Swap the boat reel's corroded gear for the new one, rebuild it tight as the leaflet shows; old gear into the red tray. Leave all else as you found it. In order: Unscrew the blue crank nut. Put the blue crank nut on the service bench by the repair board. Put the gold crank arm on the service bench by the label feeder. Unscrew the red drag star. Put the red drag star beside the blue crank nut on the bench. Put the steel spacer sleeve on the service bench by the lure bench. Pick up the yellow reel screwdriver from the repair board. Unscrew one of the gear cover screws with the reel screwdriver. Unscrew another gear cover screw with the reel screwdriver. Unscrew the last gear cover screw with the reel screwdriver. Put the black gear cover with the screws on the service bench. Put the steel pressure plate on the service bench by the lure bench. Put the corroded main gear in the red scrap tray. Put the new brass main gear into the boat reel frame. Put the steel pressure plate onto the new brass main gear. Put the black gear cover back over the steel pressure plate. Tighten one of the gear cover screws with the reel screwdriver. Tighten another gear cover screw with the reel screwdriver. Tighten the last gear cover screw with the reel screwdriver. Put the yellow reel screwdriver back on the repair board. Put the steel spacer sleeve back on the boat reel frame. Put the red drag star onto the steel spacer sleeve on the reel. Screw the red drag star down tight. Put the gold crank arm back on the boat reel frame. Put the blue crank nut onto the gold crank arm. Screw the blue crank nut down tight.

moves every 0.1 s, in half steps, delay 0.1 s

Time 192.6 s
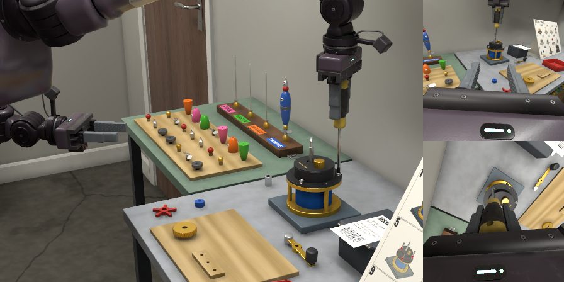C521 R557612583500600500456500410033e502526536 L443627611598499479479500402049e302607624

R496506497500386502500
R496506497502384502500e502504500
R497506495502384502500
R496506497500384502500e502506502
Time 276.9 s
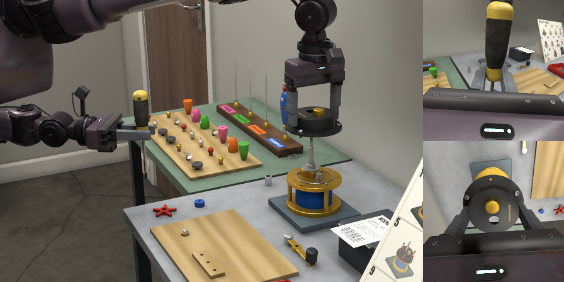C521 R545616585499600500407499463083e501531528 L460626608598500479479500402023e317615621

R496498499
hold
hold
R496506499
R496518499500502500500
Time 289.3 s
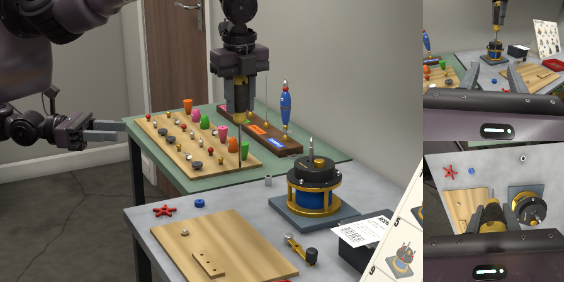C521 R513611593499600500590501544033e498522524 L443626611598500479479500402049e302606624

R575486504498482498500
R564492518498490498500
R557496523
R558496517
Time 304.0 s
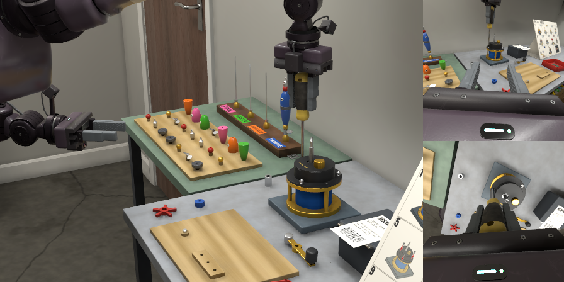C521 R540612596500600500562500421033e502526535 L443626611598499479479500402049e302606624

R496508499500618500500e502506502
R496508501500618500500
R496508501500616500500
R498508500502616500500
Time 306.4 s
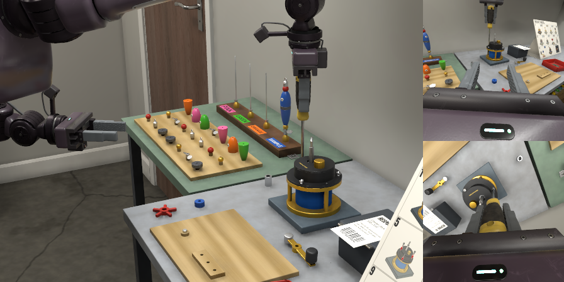C521 R541612596499600500508500600033e503530535 L443626611598500479479500402049e302606624

R494496499500390498500e497484506
R496496499500386500500
R496498501500386500500
R496498499498386500500
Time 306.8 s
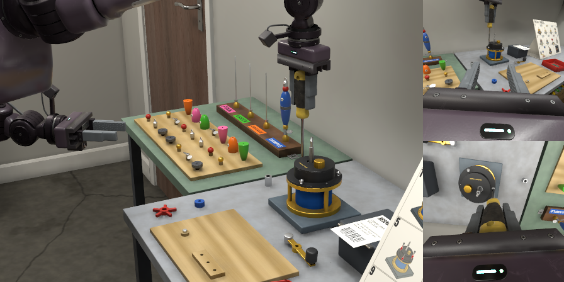C521 R540611597500600500428500569033e502527535 L443626611598499479479500402049e301606624

R496498499498386500500e497484507
R494496499500386500500
R494496499500384500500
R496498497500384500500e495482505
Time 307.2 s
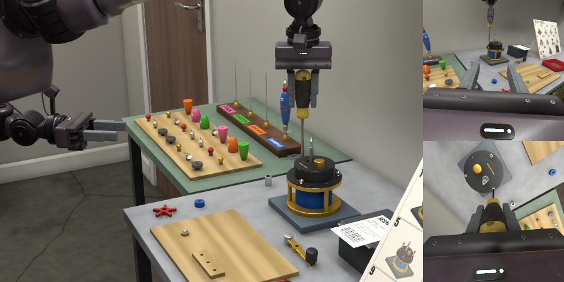C521 R540611597500600500400500501033e502525536 L443626611598499479479500402049e301606624

R498498500500386500500
R496496499500386500500
R496498499500386500500
R496498497500386500500
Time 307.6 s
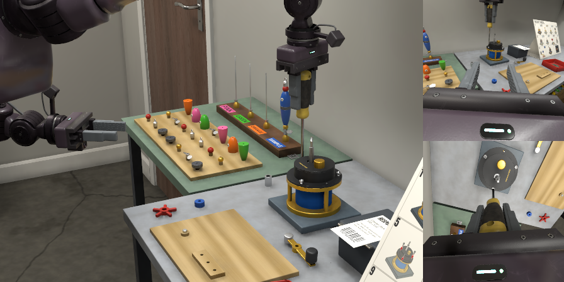C521 R540611596500600500435500424033e501522537 L443626611598499479479500402049e301606624

R498498498500386500500e498496500
R498496500502384498500e502508498
R498498498500384500500
R498498498500386500500e502504502
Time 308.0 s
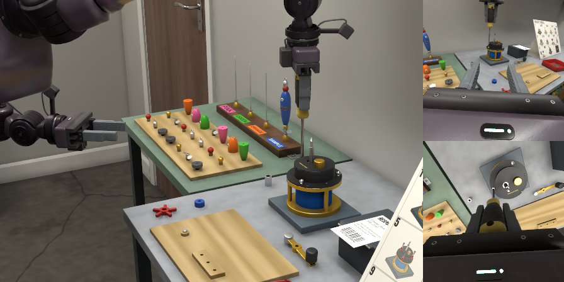C521 R540611596500600500517500401033e500521536 L443626611598499479479500402049e301606624

R498496502500386500500
R498498500500386500500e501502504
R498498500500386500500
R498502500500394500500e503506505
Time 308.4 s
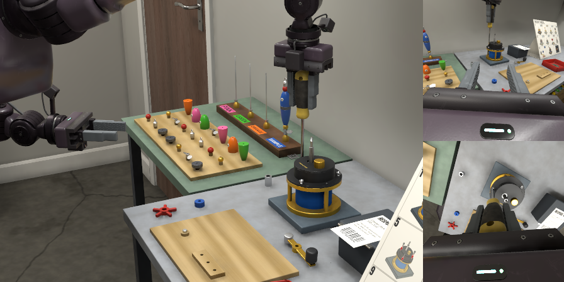C521 R540611596500600500591500459033e500521536 L443626611598499479479500402049e301606624

R498504502500432500500
R496508499500484500500
R496506499500544500500
R496506499500592500500
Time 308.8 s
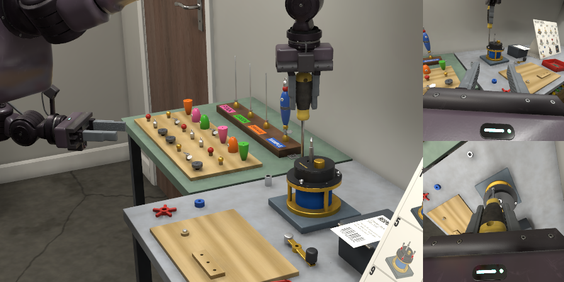C521 R540612596500600500600500497033e501522536 L443626611598499479479500402049e302606624

R496506499500612500500
R496508499502616500500
R496508499502618500500e503512496
R496508499502618500500e502508500
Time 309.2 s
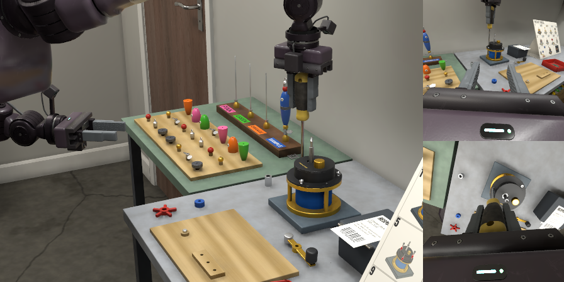C521 R540612596500600500562500421033e502526535 L443626611598499479479500402049e302606624

R496508499500616500500
R496508501500616500500
R496508499502616500500
R498508500502616500500
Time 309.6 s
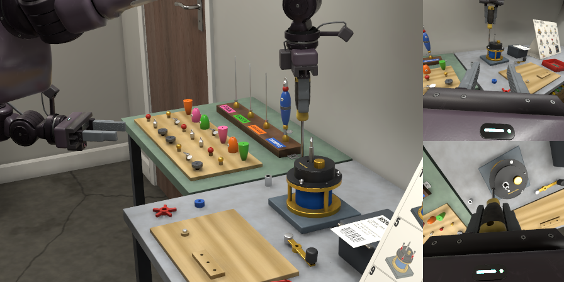C521 R540612596501600500490500400033e502528535 L443626611598499479479500402049e302606624

R498508500502616500500e501500504
R498508502500616500500e499494504
R498508502500618500500e502506502
R498508500500618500500e501504504
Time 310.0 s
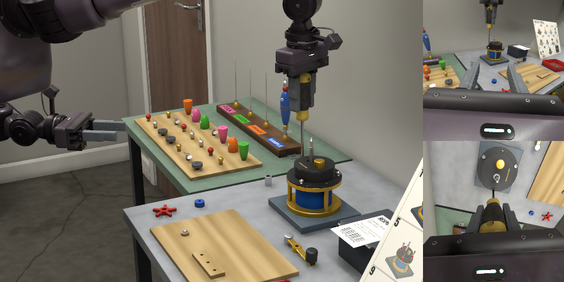C521 R540612597501600499412500453033e503529536 L443626611598499479479500402049e302606624

R498508500502616500500e500498502
R498508500502616500500e502508500
R498508500502616500500e502504502
R498508498502618500500
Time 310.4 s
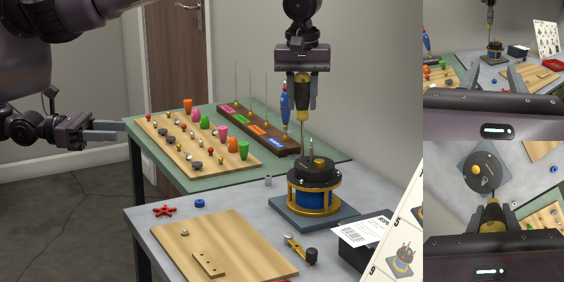C521 R540612597500600499407501537033e503529536 L443626611598499479479500402049e302606624

R498508498502618500500e502506500
R498508498502616500500e502508500
R498508498502616500500e502512498
R498508498502608500500
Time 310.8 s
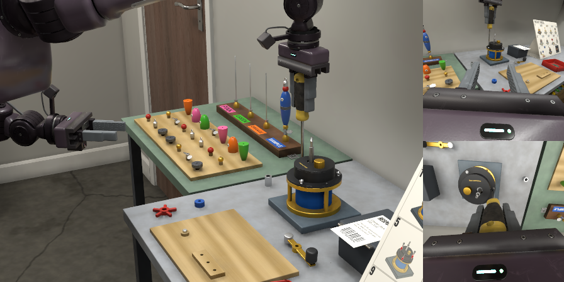C521 R540612597500600500469501595033e503530535 L443626611598499479479500402049e302606624

R498508498502568500500
R498508500500526500500
hold
hold
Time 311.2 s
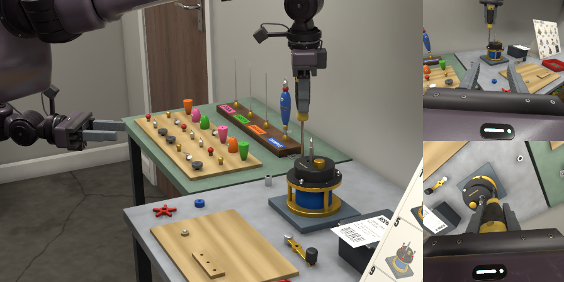C521 R540612597500600500509500600033e503531535 L443626611598499479479500402049e302606624

R498500500
R498492500502494500500e498486502
R496490499502452500500e496478501
R496490499500408500500e497480507
